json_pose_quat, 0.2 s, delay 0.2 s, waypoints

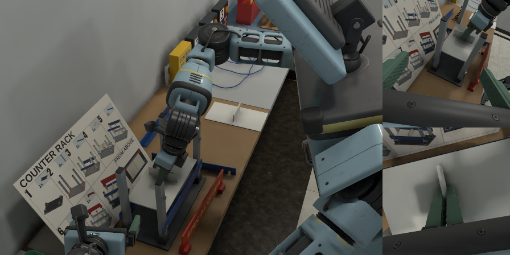R 491 -13 135, 29 -8 -95, -26 -97 0, 4. L 551 266 264, 5 -91 -40, -100 -5 -1, 110. Base. Camera 294 826 986, 10 -78 -62, -99 -13 -1
{"right": {"position": [0.491, -0.013, 0.135], "rotation": [0.020, 0.980, -0.128, 0.151], "gripper": 0.004}, "left": {"position": [0.551, 0.266, 0.264], "rotation": [0.374, 0.606, -0.579, 0.398], "gripper": 0.110}, "base": [0.000, 0.000, 0.000]}

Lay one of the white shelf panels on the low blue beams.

{"right": {"position": [0.491, -0.013, 0.128], "rotation": [0.020, 0.981, -0.129, 0.147], "gripper": 0.000}, "left": {"position": [0.550, 0.266, 0.264]}}
